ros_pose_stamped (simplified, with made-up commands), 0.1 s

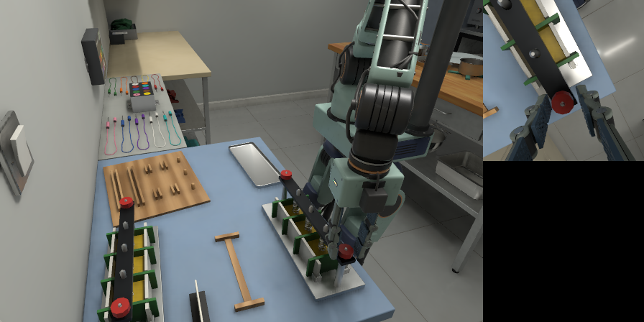R 294 404 123, 0 -1 -100, -97 23 0, 39. Base. Camera 615 760 586, -25 -81 -53, -96 30 1
pose: {position: {x: 0.2936, y: 0.4036, z: 0.1233}, orientation: {x: 0.620, y: -0.784, z: 0.005, w: 0.005}}
gripper: {position: 0.0387}
base: {forward: 0.0000, left: 0.0000, turn_left: 0.000}

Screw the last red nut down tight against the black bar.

pose: {position: {x: 0.2943, y: 0.4037, z: 0.1235}, orientation: {x: 0.625, y: -0.780, z: 0.005, w: 0.005}}
gripper: {position: 0.0418}
base: {forward: 0.0000, left: 0.0001, turn_left: 0.000}
